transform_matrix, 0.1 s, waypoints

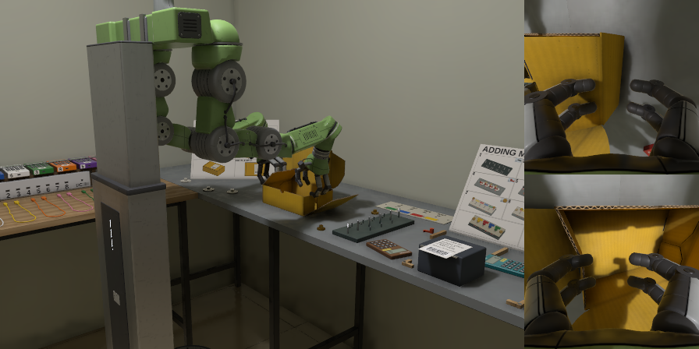R 542 -74 72, 1 37 -93, 0 93 37, 45, tips 18 -31 131, 18 30 131, -18 30 131, -18 -31 131. L 540 117 70, 0 -47 -88, 0 88 -47, 43, tips 18 31 130, 18 -29 129, -18 -29 130, -18 30 131. Base. Camera -643 -1294 510, 61 77 -22, 78 -62 -1
right matrix: -1.000 0.005 0.014 0.542 0.010 0.929 0.369 -0.074 -0.012 0.369 -0.929 0.072; gripper: 0.045; thumb: 0.018 -0.031 0.131; index: 0.018 0.030 0.131; middle: -0.018 0.030 0.131; ring: -0.018 -0.031 0.131
left matrix: -1.000 -0.003 0.000 0.540 -0.002 0.885 -0.466 0.117 0.001 -0.466 -0.885 0.070; gripper: 0.043; thumb: 0.018 0.031 0.130; index: 0.018 -0.029 0.129; middle: -0.018 -0.029 0.130; ring: -0.018 0.030 0.131
base: 0.000 0.000 0.000

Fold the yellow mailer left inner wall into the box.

right matrix: -1.000 0.000 0.016 0.539 0.007 0.922 0.386 -0.074 -0.015 0.386 -0.922 0.063; gripper: 0.047; thumb: 0.018 -0.034 0.132; ring: -0.018 -0.035 0.133
left matrix: -1.000 0.011 -0.004 0.540 0.011 0.913 -0.408 0.090 0.000 -0.408 -0.913 0.059; gripper: 0.047; index: 0.018 -0.032 0.131; middle: -0.018 -0.031 0.131; ring: -0.018 0.031 0.131
